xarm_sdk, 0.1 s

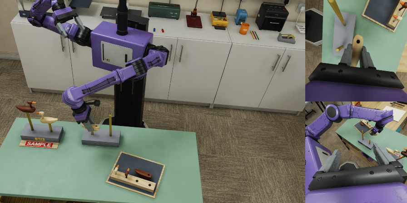R 311 -154 1283, 34 73 -59, 90 -44 -2, 94. L 586 65 946, -9 34 -94, 96 27 0, 26. Base. Camera 1422 572 2015, -72 -18 -67, -32 94 9
right.set_servo_cartesian([311.3, -153.8, 1283.1, -178.4, -53.6, 62.8])
right.set_gripper_position(850)
left.set_servo_cartesian([586.4, 65.0, 946.4, 180.0, -20.5, 105.6])
left.set_gripper_position(231)
base.move(0.0, 0.0, 0.0)

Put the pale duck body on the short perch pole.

right.set_servo_cartesian([311.3, -153.2, 1283.2, -178.4, -53.6, 62.8])
left.set_servo_cartesian([584.8, 53.4, 947.3, 179.7, -20.1, 106.7])
left.set_gripper_position(0)
base.move(0.1, 0.0, 0.0)
